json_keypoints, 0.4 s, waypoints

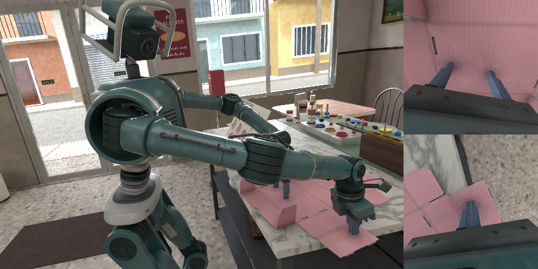R 626 -180 16, 18 4 -98, 13 -99 -2, 0. L 490 59 15, 1 0 -100, 15 -99 0, 74. Base. Camera 245 -745 530, -4 95 -30, 99 1 -11
{"right": {"points": [603.3, -185.2, 134.3, 624.2, -170.3, 16.7, 626.8, -190.1, 16.3]}, "left": {"points": [489.0, 59.4, 134.8, 497.2, 13.0, 14.9, 483.1, 105.8, 14.8]}, "base": [0.0, 0.0, 0.000]}

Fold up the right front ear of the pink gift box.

{"right": {"points": [598.2, -184.5, 155.0, 619.1, -169.9, 37.3, 621.4, -190.0, 37.0]}, "left": {"points": [482.2, 62.8, 132.0, 485.0, 15.7, 12.0, 480.2, 109.5, 11.9]}, "base": [0.0, -0.1, 0.000]}
